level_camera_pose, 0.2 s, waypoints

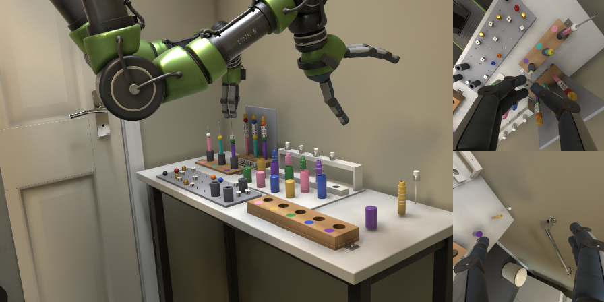R 267 116 927, 78 58 26, 61 -79 -5, 126, tips 0 -75 146, 12 74 147, -12 74 147. L 0 227 1432, -8 100 -3, 31 6 95, 3, tips 0 11 146, 12 -11 147, -12 -6 146. Base. Camera 416, -2 24 97, 100 7 0
R567529482578558526561421495126t500500500i500500500m500500500 L500557608492600497531506595003t500500500i500500500m500500500 B500500500

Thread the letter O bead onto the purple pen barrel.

L501563609494600499519502598000t500496499i500506498
